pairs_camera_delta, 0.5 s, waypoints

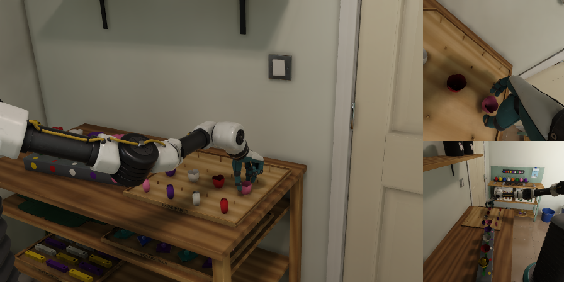R 105 129 1419, 6 93 36, 54 -33 77, 52, tips 15 14 124, 24 81 125, 6 81 125, -10 40 66, -21 39 59. Base. Camera 693, -5 -93 -37

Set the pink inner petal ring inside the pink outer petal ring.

position x=+1 y=+1 z=+1 grip=-9 thumb thumb_x=+0 thumb_y=+6 thumb_z=+0 index index_x=+0 index_y=-7 index_z=+0 middle middle_x=+0 middle_y=-7 middle_z=+0 ring ring_x=+0 ring_y=+0 ring_z=+1 little little_x=+0 little_y=+0 little_z=+0 | base forward=+0 left=+0 turn_left=+0.0
